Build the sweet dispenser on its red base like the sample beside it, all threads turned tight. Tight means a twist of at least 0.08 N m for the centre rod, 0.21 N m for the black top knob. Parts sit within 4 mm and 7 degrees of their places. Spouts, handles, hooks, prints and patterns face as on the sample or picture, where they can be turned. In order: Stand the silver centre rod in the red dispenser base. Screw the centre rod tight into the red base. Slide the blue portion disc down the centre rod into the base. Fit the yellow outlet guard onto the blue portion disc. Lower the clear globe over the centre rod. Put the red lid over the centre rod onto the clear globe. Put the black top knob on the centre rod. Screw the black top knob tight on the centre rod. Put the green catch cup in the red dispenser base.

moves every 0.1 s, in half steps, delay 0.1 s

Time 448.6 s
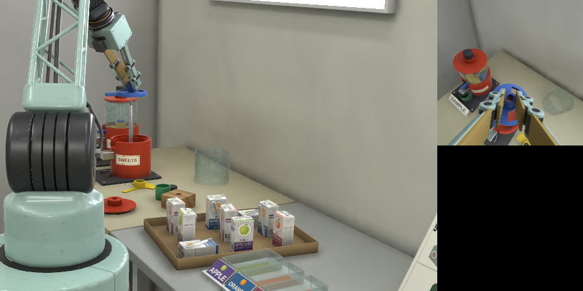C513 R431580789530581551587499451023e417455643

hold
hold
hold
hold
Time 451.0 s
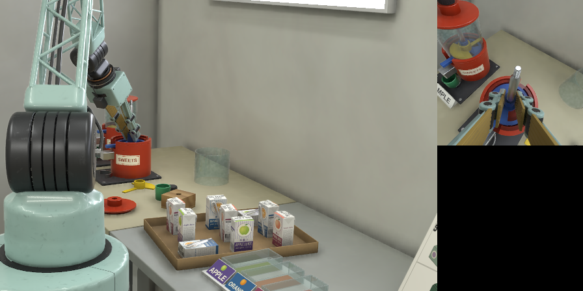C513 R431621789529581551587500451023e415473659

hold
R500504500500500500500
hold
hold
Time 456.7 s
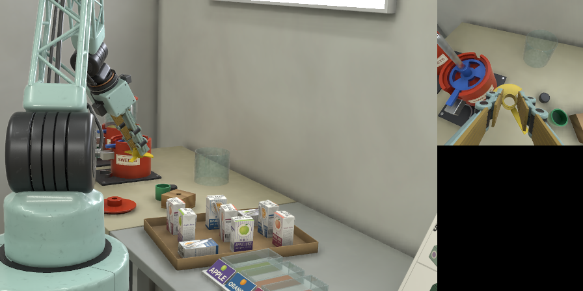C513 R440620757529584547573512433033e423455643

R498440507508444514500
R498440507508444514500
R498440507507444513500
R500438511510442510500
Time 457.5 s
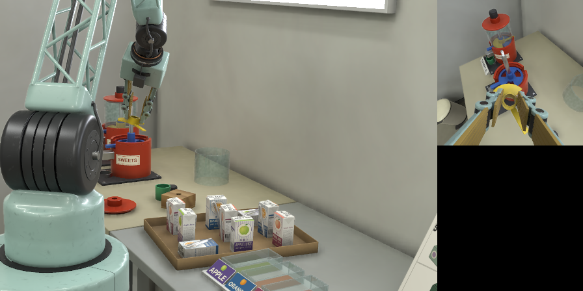C513 R438595759475579557596526506033e447445630

R498446521513442504500
R497448523513442502500
R497452525514444500500
R495456530513444499500
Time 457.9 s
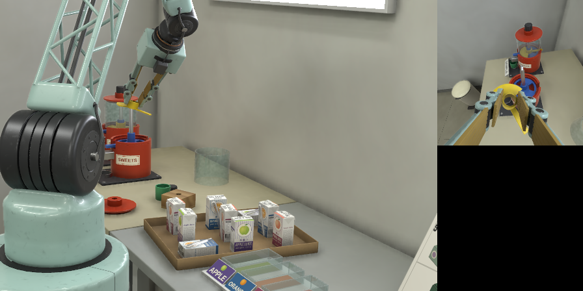C513 R438584763454575548586524545033e455449633

R495462535513444496500
R495468541513444496500
R492478547514446495500
R491490551513446493500
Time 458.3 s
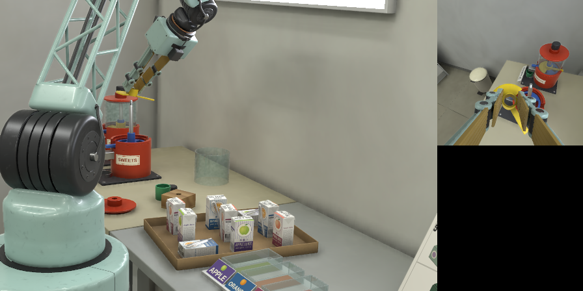C513 R437576769441574532562516577033e460459643

R489498555513446490500
R489506561512448489500
R486514569513452488500
R484524576514458489500
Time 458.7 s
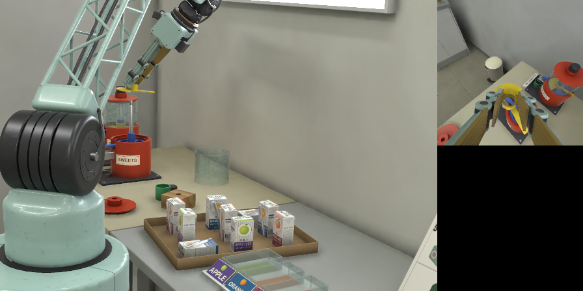C513 R435576779439578513529507595033e460479660

R486532561513474493500
R492534538507488499500
R495520515
hold
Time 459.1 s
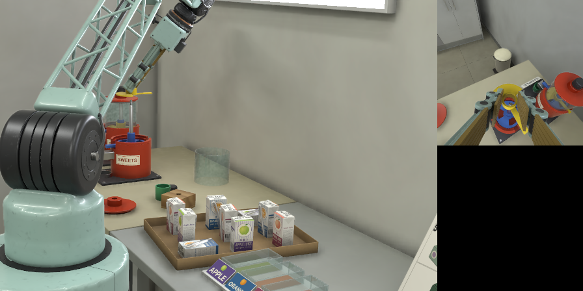C513 R433581789441581507512501599033e459493670

hold
hold
hold
hold
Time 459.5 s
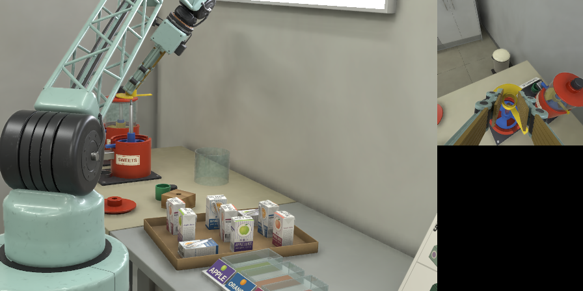C513 R433582790441580508513500599033e459492670

hold
R500500503
hold
hold
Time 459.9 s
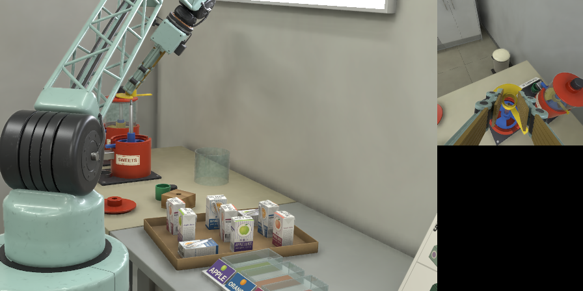C513 R433582790441580508513500599033e459493670

hold
R501514499
R501530499
R500552500501500501500
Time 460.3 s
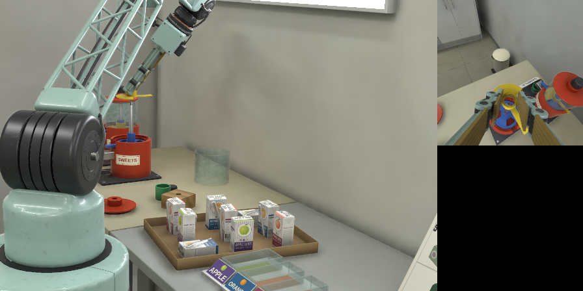C513 R433584790441580508513500599033e459493670

R500568500
R500578500
R500578500
R501574499
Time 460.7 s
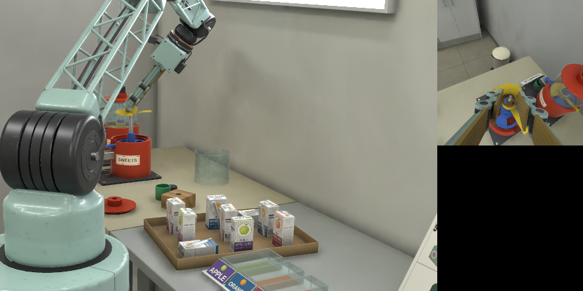C513 R433599790440579508512500599033e460498673

R500568500
R501550501
R500528500
R501510499
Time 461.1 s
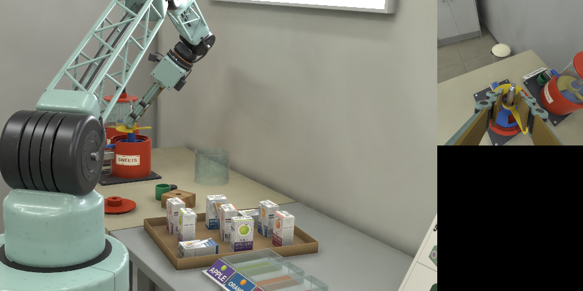C513 R433610790440580508513500599033e460503675

R500502500
R500500500
hold
hold
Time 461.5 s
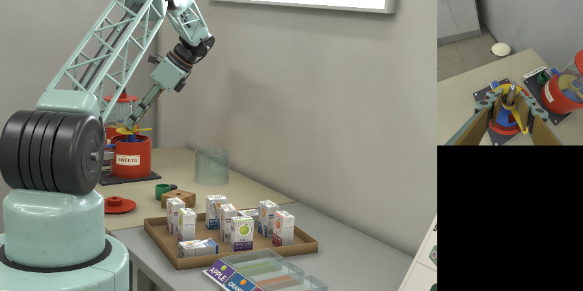C513 R433611790440580508513499599033e460502675

hold
hold
R501500499
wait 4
R500502500
R499506501
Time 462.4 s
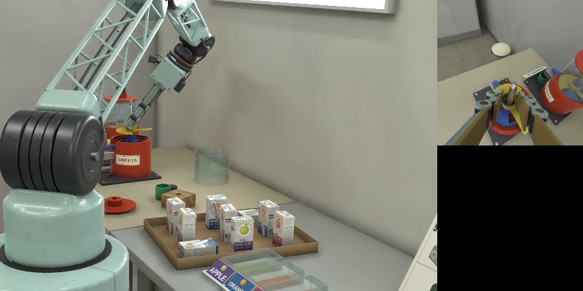C513 R433611790440580508513499599033e460502675

R499510501
R500510500
R500510500
R500510500
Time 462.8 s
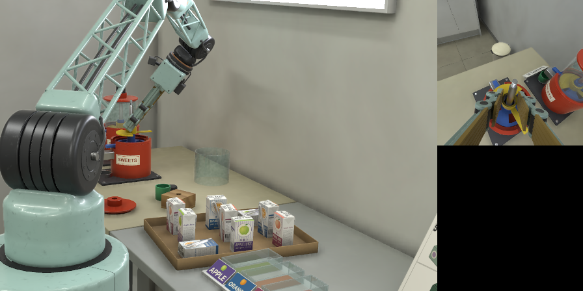C513 R433613790440580508513499599033e460503675

R500512500
R500510500
R500508500
R500510500
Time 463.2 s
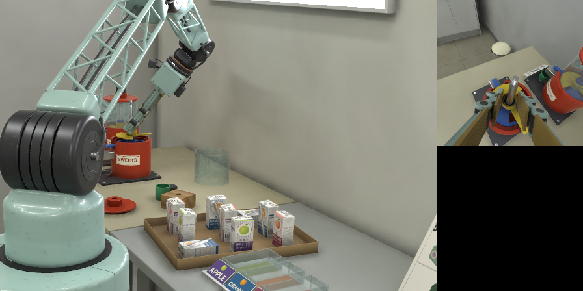C513 R433615790440580508513500599033e460504676

R500510500
R500510500
R500510500
R500510500
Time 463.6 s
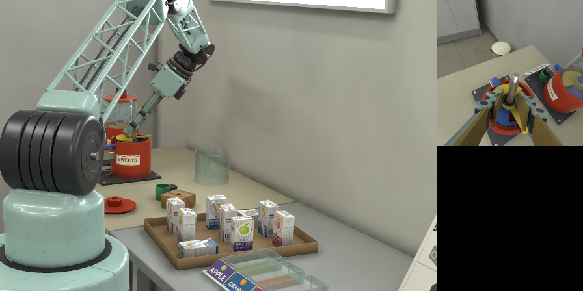C513 R433617790440580508513500599033e460505676

R500510500
R500510500
R500510500
R500510500
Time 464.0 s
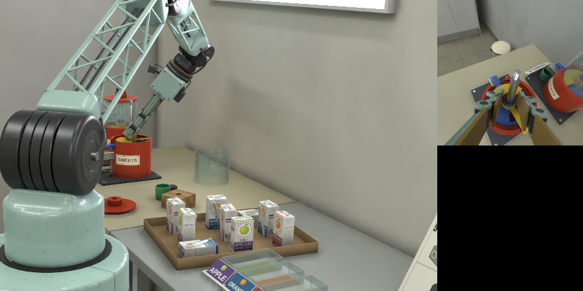C513 R433619790440580508513499599033e460506677

R500506500
hold
R500502500
hold
R500502500500500500510
hold
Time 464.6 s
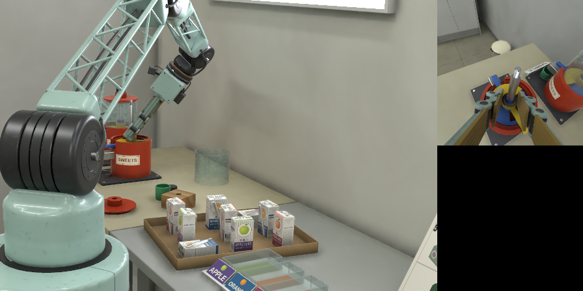C513 R433620790440580508513500599033e460507677

hold
hold
hold
hold
R517478498500500500540
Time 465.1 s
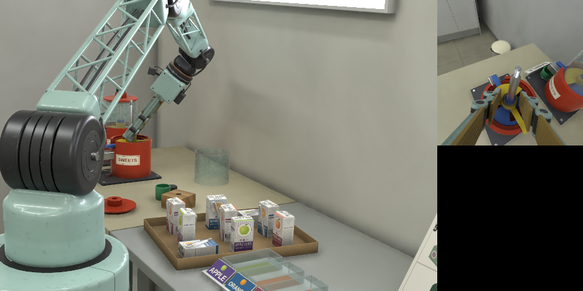C513 R433620790440580508513500599044e460507677

R534454495500500500540
R557430493500504500540
R570426489500510500540
R585440482499526501540
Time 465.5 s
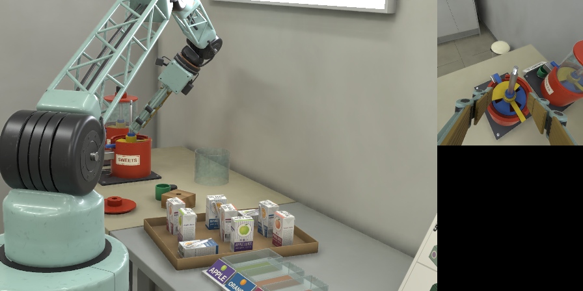C513 R443608789441580510516499599095e465500672

R595462478499544501540
R601486475500558500530
R602502474500564500500
R600516471500566500500
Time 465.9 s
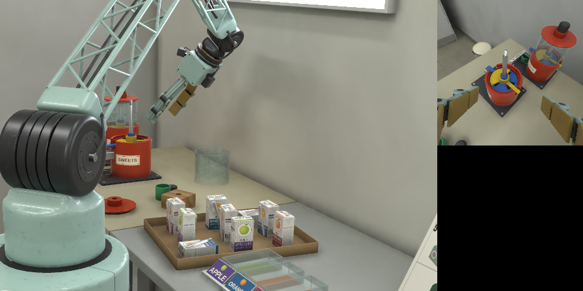C513 R463604784447579531551500586140e473482659

R600526471500566497500
R597530471499566496500
R594534471499564496500
R594542474499562496500
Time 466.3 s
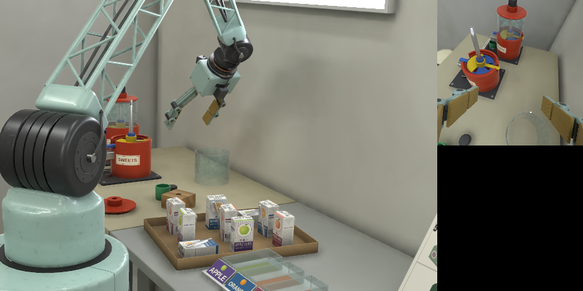C513 R483610778466578552584501554140e477470648

R591546476499558496500
R572550486497542497500
R548552495497522497500
R523536500499508496500
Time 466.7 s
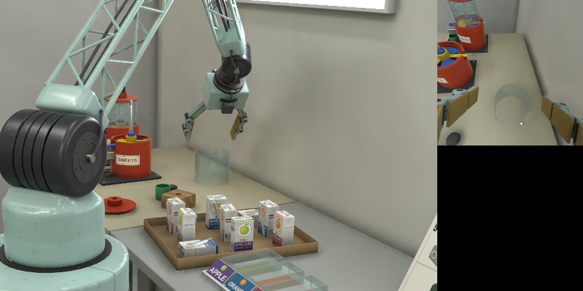C513 R498620775482578560596502526140e480471647

R507512502
hold
hold
hold
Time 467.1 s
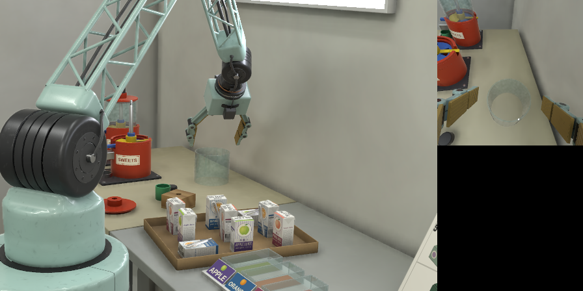C513 R499621775484579560597500525140e480471648

hold
R499514504
R496532510
R494550517
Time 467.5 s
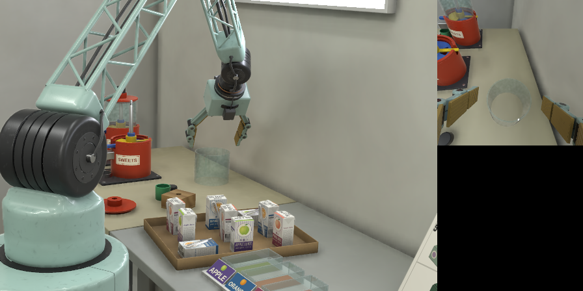C513 R499624776484579560597500525140e480473649

R494558520
R494556520
R495550515
R497534511
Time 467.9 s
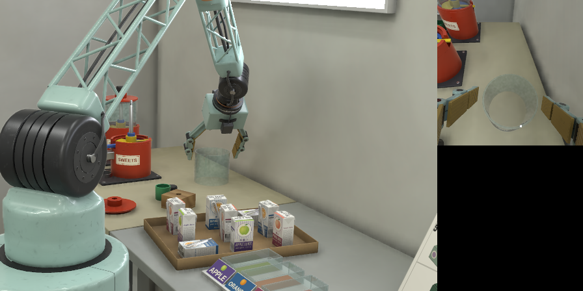C513 R498636779484579559597500526140e481482656

R498520507
R500508506
R500502503
hold
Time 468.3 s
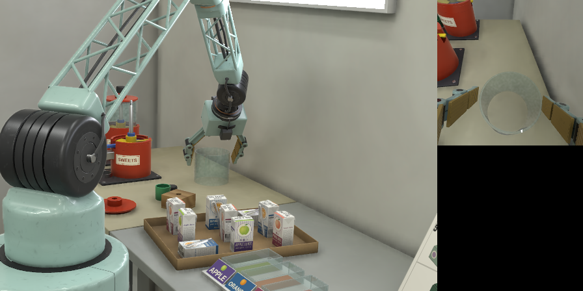C513 R498638781484579560597500525140e481484657

hold
R500500500500500500460
R500500500500500500460
R500500500500500500460
R500500500500500500460
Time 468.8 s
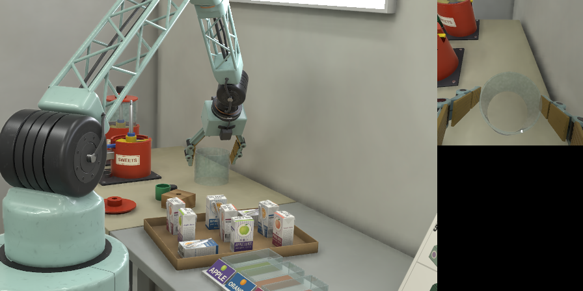C513 R498638781484579560597500525117e481484657

R500500500500500500460
R500500500500500500490
R500500500500500500490
R500500500500500500490
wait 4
R500482500
R497460500
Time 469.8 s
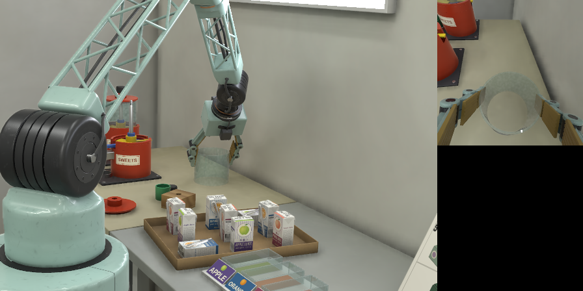C513 R498638780484579560597500525112e481483657

R492426500
R480404502
R467394504
R456394506499498499500
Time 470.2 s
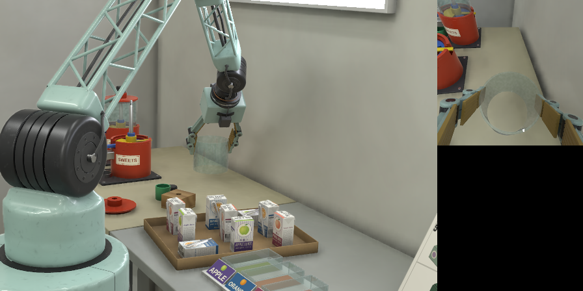C513 R495623781485579560597500525112e476472650

R447400509500496500500
R440402510
R435406510499496501500
R428410511499496501500
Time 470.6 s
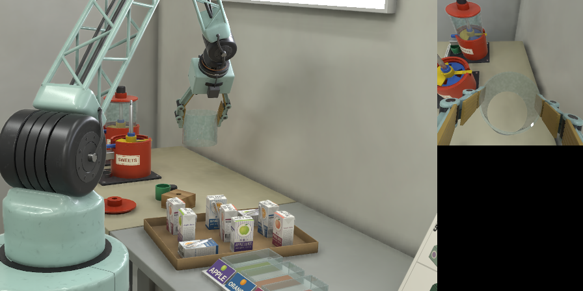C513 R484602782484579560596499527112e466461644

R425416514500496500500
R422418514501496501500
R419418514501496501500
R416422514
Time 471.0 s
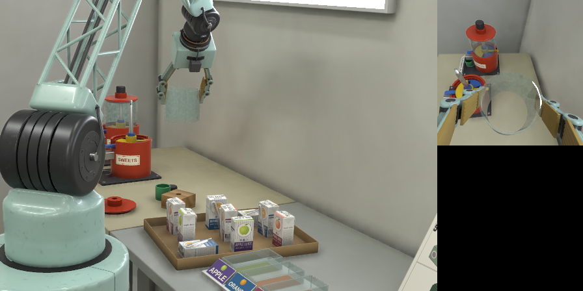C513 R468585785483579559596499529112e456453638

R412430512500496500500
R406438515
R399456516501496501500
R398486518501496501500
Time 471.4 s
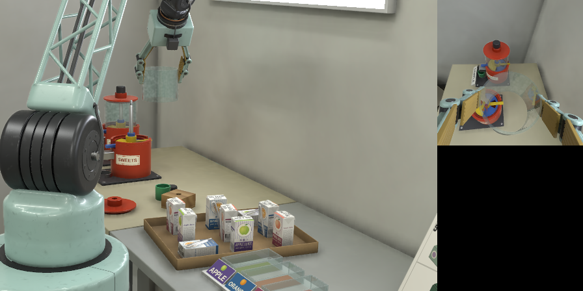C513 R450571788482579558595499530112e446449635

R411532517501496501500
R432570510501496501500
R457602508
R477610502
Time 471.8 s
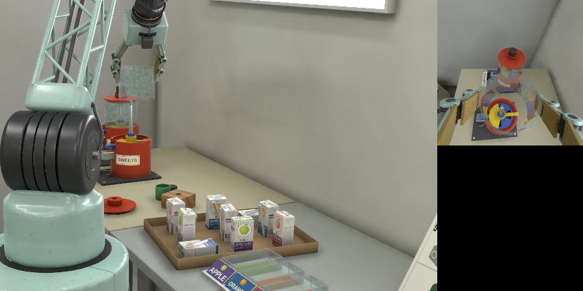C513 R433579790481579558595499533112e439453641

R493610501500498503500
R500604500
R501578499
R501548496
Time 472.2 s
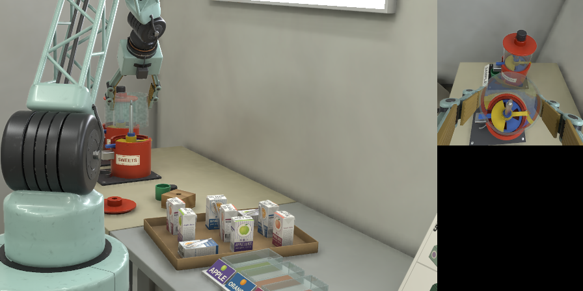C513 R431601791479579558594500534112e440462650

R503522497
R501508499
hold
hold
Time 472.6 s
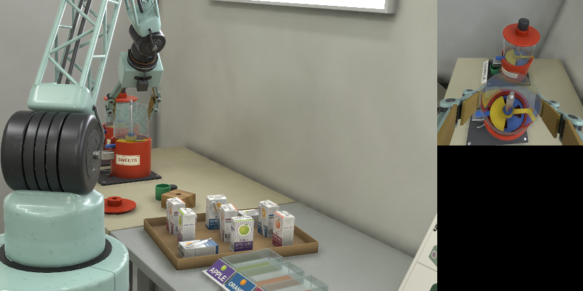C513 R431605791479579558594500534112e440463651

hold
R500502500
R501504499
R500508500
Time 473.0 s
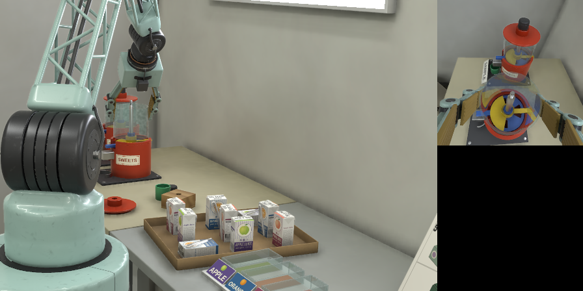C513 R431606791479579558594500534112e440464651

R500508500
R500510500
R501508499
R500508500
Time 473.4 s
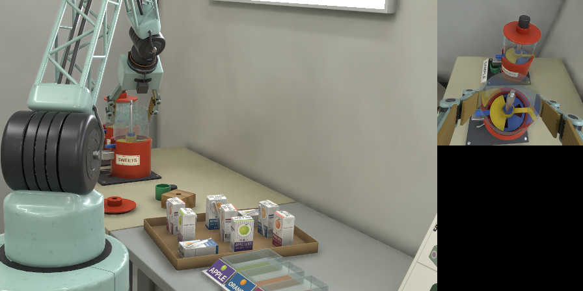C513 R431608791479579558594500534112e440465652

R500508500
hold
hold
hold
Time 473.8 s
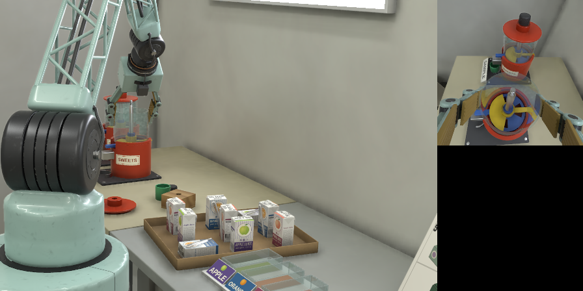C513 R431609791479579558594500534112e440465653

hold
R500500500500500500520
hold
hold
hold
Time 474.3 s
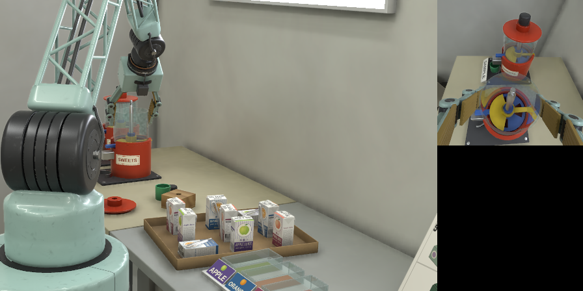C513 R431609791479579558594500534125e440465653

hold
hold
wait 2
R506480483
R511456465
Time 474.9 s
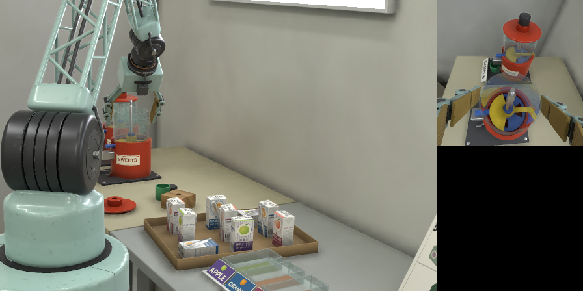C513 R431608790479579558594500534132e440464652

R517428445
R521422435
R519438418
R512462400
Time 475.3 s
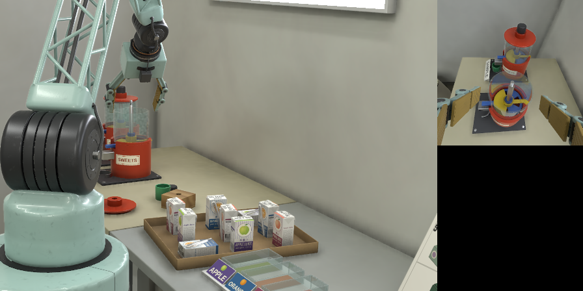C513 R435593777480578559594500533132e442451638

R504494391496500499500
R502514390
R499528390494498500500
R497538390493498501500
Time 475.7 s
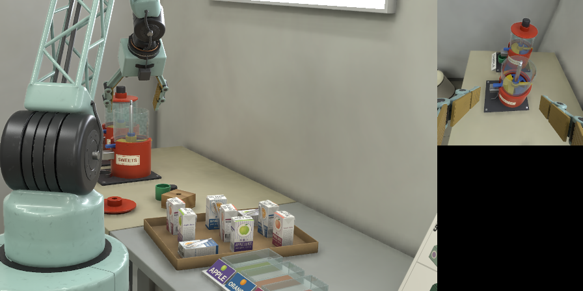C513 R436594755481579559594499533132e442441626

R495544394492498500500
R491550398
R491552401
R491554401494498500500
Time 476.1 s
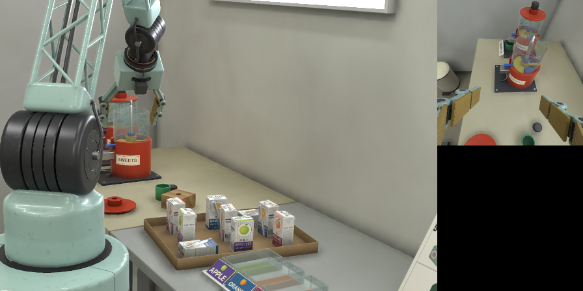C513 R435602734481580557594499533132e442437620

R491558401493498498500
R491562401
R489566402492498500500
R489572408
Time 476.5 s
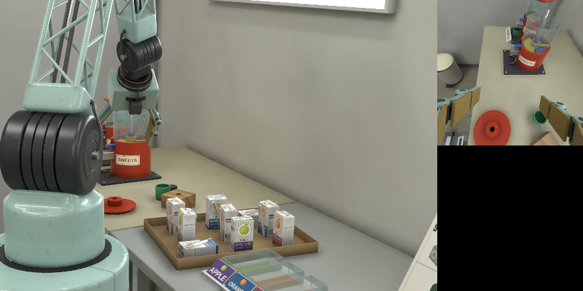C513 R434614714481581556594499533132e443437620

R489580419
R489588430494500500500
R490582457
R490570481
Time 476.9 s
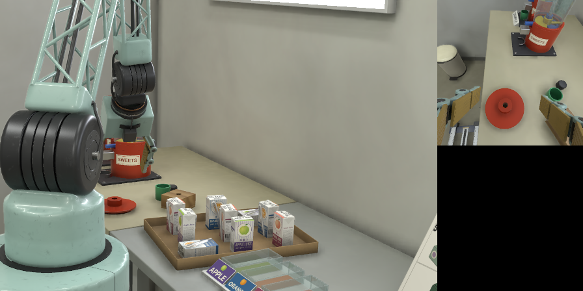C513 R432630701481582554594500533132e444445631

R496544496
hold
hold
hold
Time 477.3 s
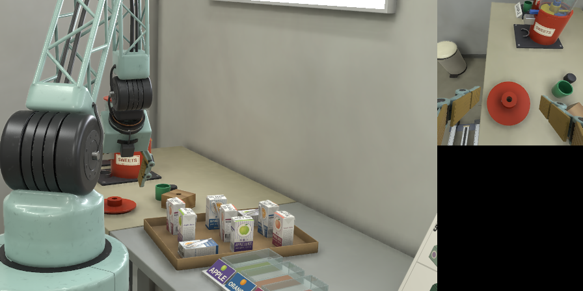C513 R432635700481582553594500534132e445449636

R499516504499500499460
R497530508500500500460
R496542513500500500460
R497540511500500500460
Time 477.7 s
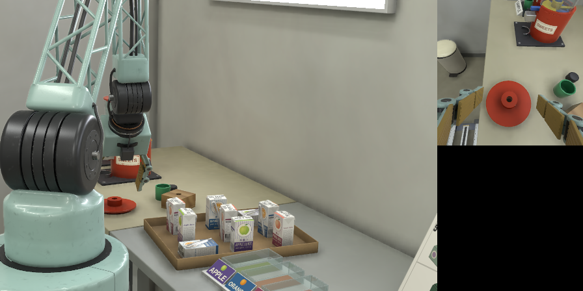C513 R431641702481583553594500534107e445454641

R496532507500500500460
R498522507500500500472
R500510503
hold
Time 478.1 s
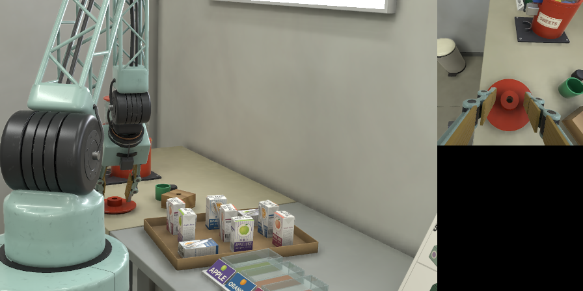C513 R431646703481583553594500534064e445458646

hold
hold
R500500500500500500460
R500500500500500500460
R500500500500500500460
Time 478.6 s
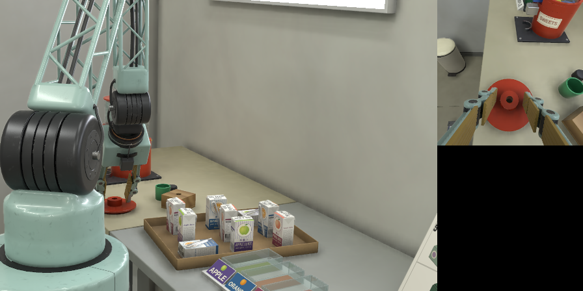C513 R431646703481583553594500534049e445458646

R500500500500500500460
R500500500500500500490
R500500500500500500490
R500500500500500500490
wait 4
R500482500
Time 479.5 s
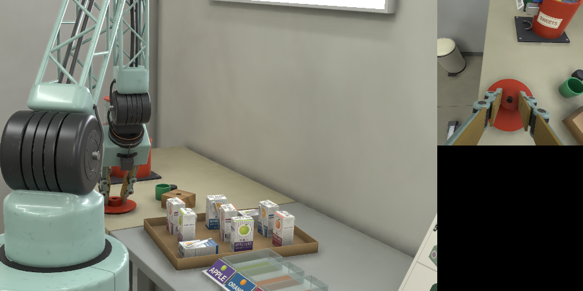C513 R431646703481583553594500534038e445458646

R500460503
R500430511
R499408525500498500500
R501398538500496500500
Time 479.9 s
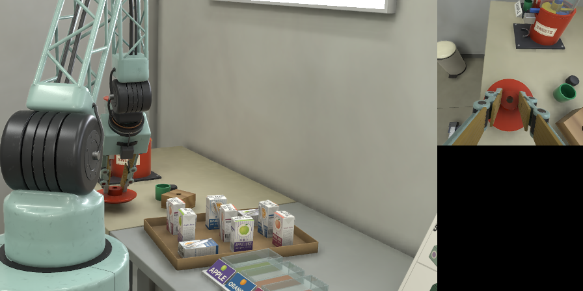C513 R431633705481583553594500534038e443448635

R502400551500496500500
R502416559500496500500
R502426562503496500500
R500436561504496501500
